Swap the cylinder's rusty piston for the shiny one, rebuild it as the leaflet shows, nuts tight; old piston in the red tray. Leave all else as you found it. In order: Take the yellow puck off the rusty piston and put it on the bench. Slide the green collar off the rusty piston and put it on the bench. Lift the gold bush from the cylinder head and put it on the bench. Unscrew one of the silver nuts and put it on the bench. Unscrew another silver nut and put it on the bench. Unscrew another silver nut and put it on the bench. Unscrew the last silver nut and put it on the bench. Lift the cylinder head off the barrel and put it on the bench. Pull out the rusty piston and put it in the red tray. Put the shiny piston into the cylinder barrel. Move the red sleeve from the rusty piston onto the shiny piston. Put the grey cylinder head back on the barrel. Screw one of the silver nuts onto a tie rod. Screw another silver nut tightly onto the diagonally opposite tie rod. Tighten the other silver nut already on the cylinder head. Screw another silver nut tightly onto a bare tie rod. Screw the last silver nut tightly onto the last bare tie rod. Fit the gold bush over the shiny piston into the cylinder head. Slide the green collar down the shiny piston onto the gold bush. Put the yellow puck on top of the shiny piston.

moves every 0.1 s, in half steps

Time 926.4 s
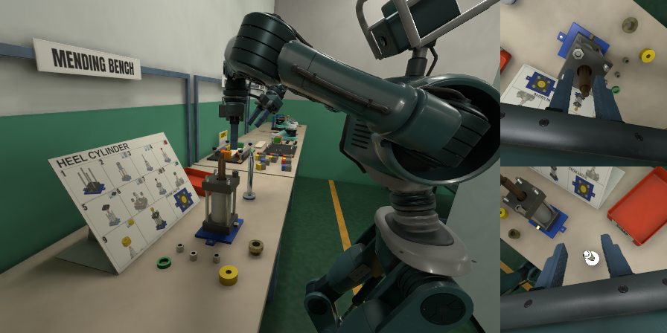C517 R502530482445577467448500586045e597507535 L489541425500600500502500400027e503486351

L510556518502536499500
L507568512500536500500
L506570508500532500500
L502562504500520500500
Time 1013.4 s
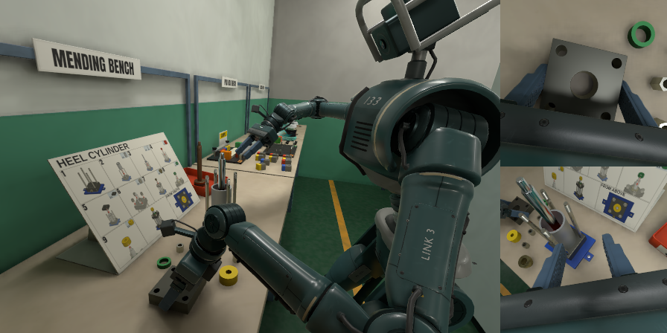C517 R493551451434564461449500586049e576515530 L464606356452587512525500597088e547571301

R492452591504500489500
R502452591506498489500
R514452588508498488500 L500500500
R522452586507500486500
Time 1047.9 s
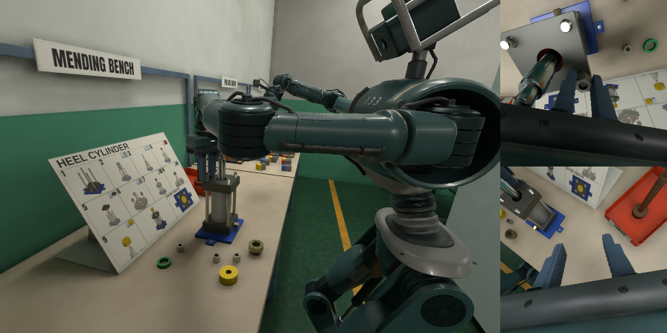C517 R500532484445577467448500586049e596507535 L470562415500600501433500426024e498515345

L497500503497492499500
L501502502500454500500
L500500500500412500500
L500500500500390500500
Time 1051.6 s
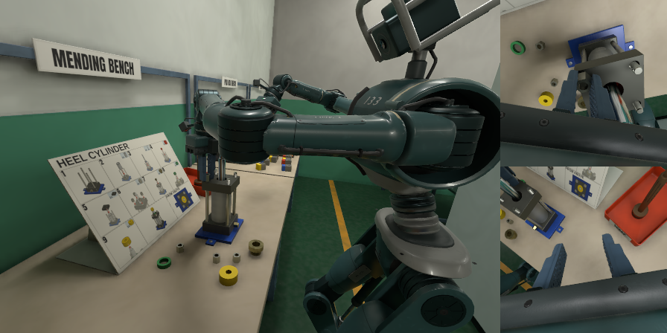C517 R500532484445577467448500586049e596507535 L470563415499600500575500566017e498516346

L498500501499612498500
L498500501499612498500
L498500501497614499500
L498500501497614499500
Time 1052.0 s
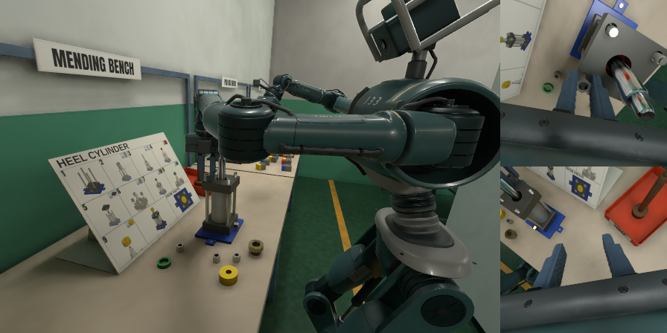C517 R500532484445577467448500586049e596507535 L470563415500600501599500488017e498516345

L498500501497614499500
L498500501497614499500
L496498502497614499500
L496498502499614498500
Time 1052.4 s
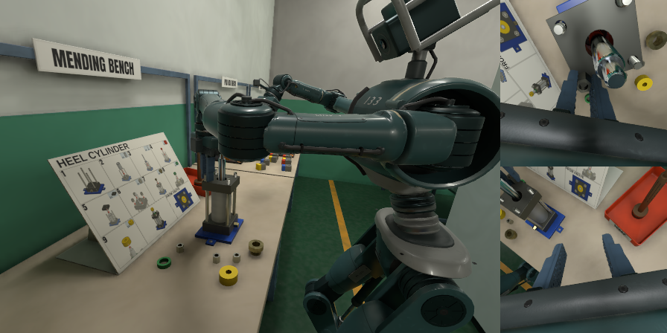C517 R500532484445577467448500586049e596507534 L471563415500600500558500419017e498515345

L496498502500614500500
L496498502500614500500
L496498502500614500500
L496498502499612498500
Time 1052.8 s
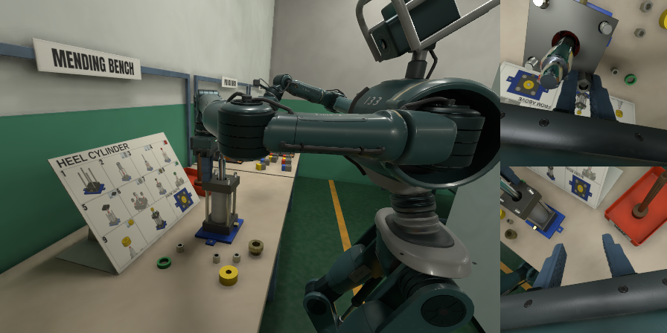C517 R500532484445577467448500586049e596507534 L471563415500600501478501402017e498515345

L497498503497606499500
L497498503498568501500
L497498503500526500510
hold
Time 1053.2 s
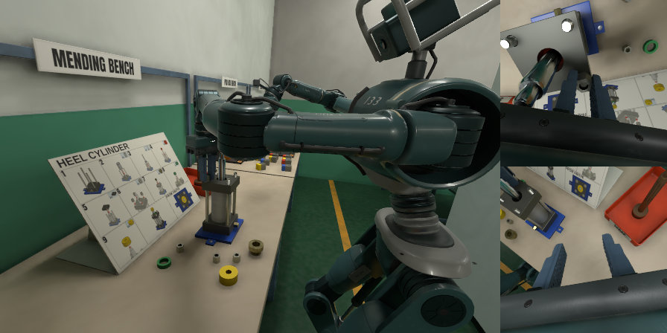C517 R500532484445577467448500586049e596507534 L470563415500600501434501425022e498515345

L498502501498494501500
L499502498498454501500
L499500498500412500500
L500500500500392500500
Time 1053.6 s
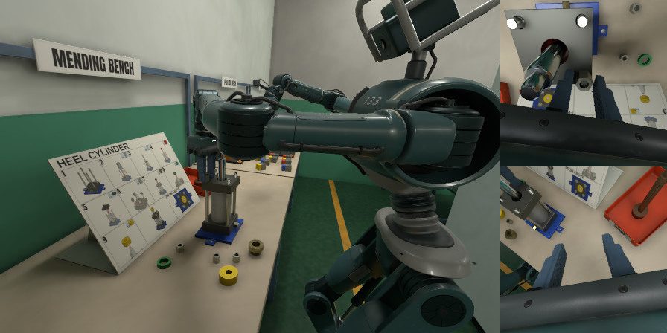C517 R500532484445577467448500586049e596507535 L470563415500600500461500408027e498515346

L500500500500388500500
L500500500501388502500
L500500500501386502500
L500500500500386500500
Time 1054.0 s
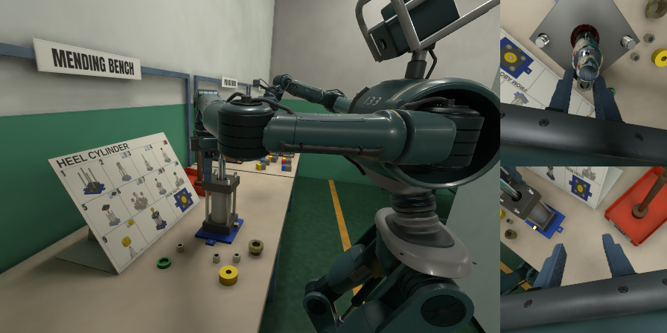C517 R500532484445577467448500586049e596507535 L470563415500600500542500409027e498515345

L500500500500386500500
L500500500501388502500
L500500500501388502500
L500500500500386500500
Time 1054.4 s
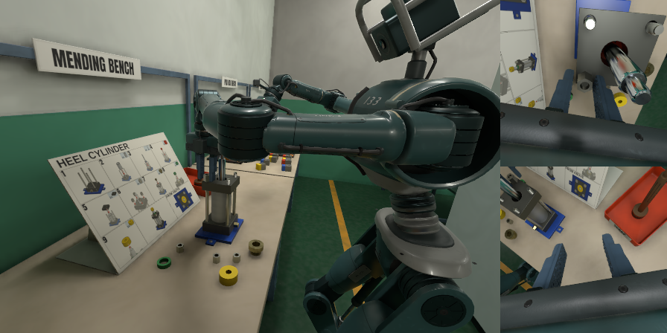C517 R500532484445577467448500586049e596507535 L470563415500600500596500471027e498516346

L500500500500386500500
L500500500501388502500
L500500500501388502500
L500500500501388502500
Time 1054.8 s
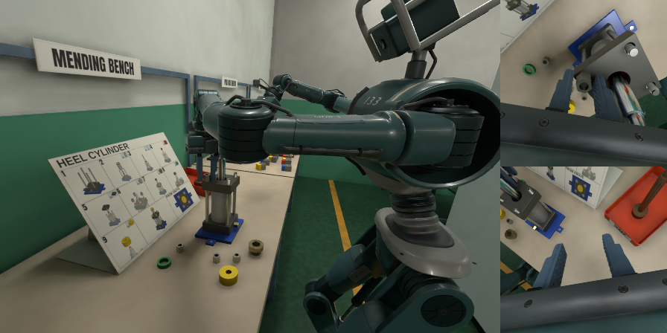C517 R500532484445577467448500586049e596507535 L470563415500600500585500552027e498516346

L500500500500388500500
L500500500500386500500
L500500500501388502500
L500500500501388502500
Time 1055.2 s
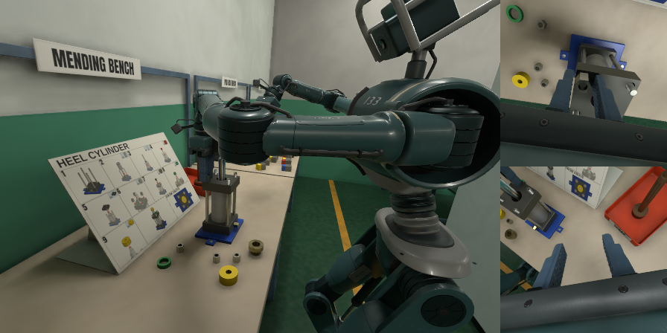C517 R500532484445577467448500586049e596507535 L470563415500600500529500596027e498517346

L500500500500394500500
L500500500500434500500
L500500500500476500500
hold
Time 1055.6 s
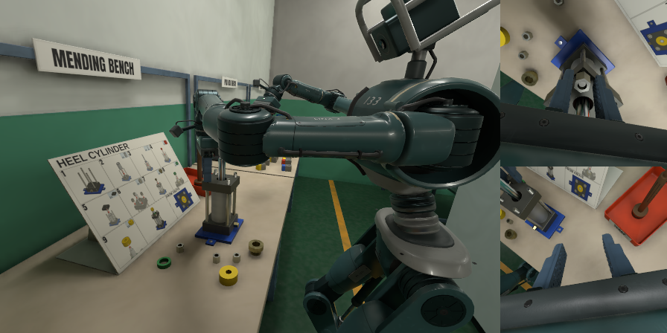C517 R500532484445577467448500586049e596507535 L470563415500600500469500595027e498517346

L500500500500500500473
hold
hold
hold
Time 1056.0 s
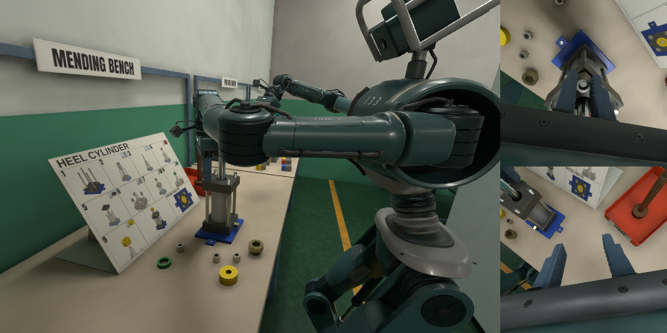C517 R500532484445577467448500586049e596507535 L470563414500600500468500595017e498517346

hold
hold
L501500502500548500500
L501500502500594500500
L501500502499612498500
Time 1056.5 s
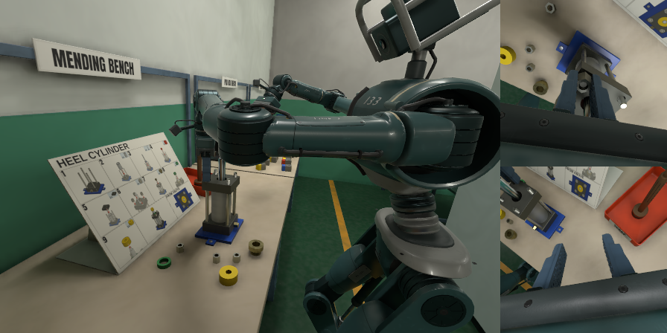C517 R500532484445577467448500586049e596507535 L470563415500600500501500600017e498517346

L501500502499612498500
L500500500499612498500
L500500500499610498500
L500500500499612498500
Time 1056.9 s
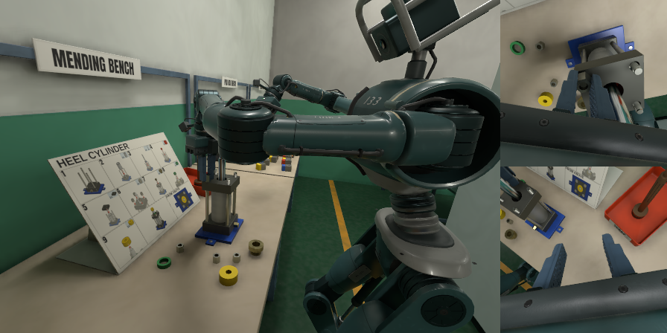C517 R500532484445577467448500586049e596507535 L470563415499600501575500566017e498516345

L500500500497612499500
L500500500497612499500
L497500499497612499500
L497500499497612499500
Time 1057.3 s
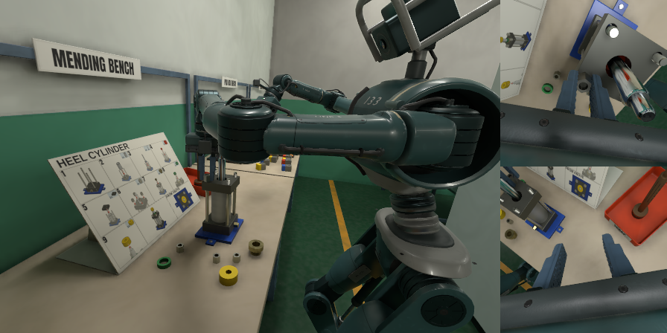C517 R500532484445577467448500586049e596507535 L470563415500600501599500489017e498516345

L497500499497604499500
L497500499497566499500
L497500499498524501500
hold
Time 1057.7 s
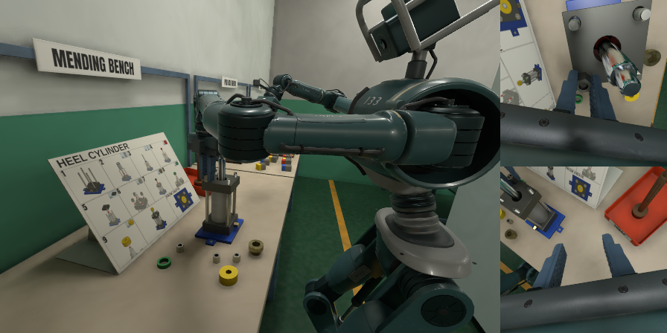C517 R500532484445577467448500586049e596507535 L471563415500600501582501442017e498516345

hold
L500500500500500500500
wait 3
L500500500500500500510
hold
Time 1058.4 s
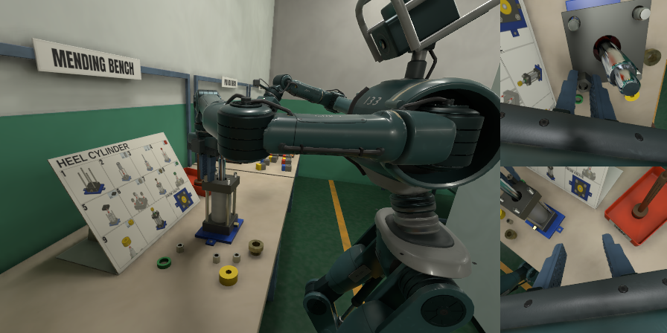C517 R500532484445577467448500586049e596507535 L471563415500600501582501442021e498516345

hold
hold
hold
L497490499498498501500
L497476499
